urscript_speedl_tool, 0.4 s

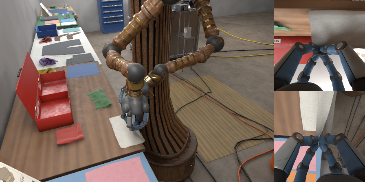R -32 640 749, -5 100 -2, 92 4 -38, 4, tips 0 -13 176, 11 0 174, 1 11 175, -11 -2 174. L -103 642 965, -79 53 -31, 61 60 -52, 6, tips 0 14 176, 11 2 175, -2 -11 175, -12 0 174. Base. Camera 1599, -2 51 86, 100 3 0

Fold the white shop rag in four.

speedl(in_tool([-0.028, -0.034, 0.063, -0.12, 0.13, 0.00]), a=5) # right
rq_move(255) # right
set_thumb([0.000, 0.000, 0.000]) # right
set_index([0.000, 0.000, 0.000]) # right
set_middle([0.000, 0.000, 0.000]) # right
set_ring([0.000, 0.000, 0.000]) # right
speedl(in_tool([0.015, 0.013, 0.068, -0.16, 0.15, -0.01]), a=5) # left
rq_move(255) # left
set_thumb([0.000, 0.000, 0.000]) # left
set_index([0.000, 0.000, 0.000]) # left
set_middle([0.000, 0.000, 0.000]) # left
set_ring([0.000, 0.000, 0.000]) # left
set_base([0.000, 0.000, 0.000])
